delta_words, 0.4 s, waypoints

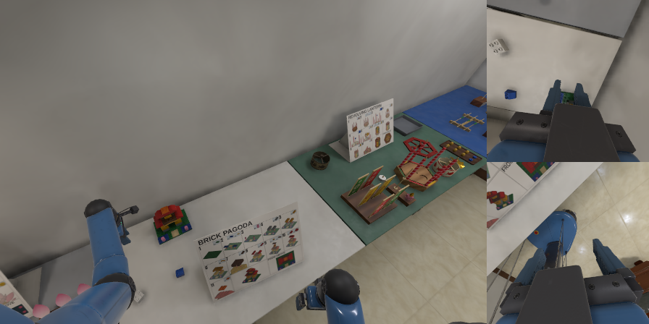R 221 773 122, 0 100 0, 100 0 -3, 94. L -490 860 370, 0 100 0, -49 0 87, 28. Base. Camera 991, 0 73 68, 100 0 0

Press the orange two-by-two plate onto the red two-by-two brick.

done
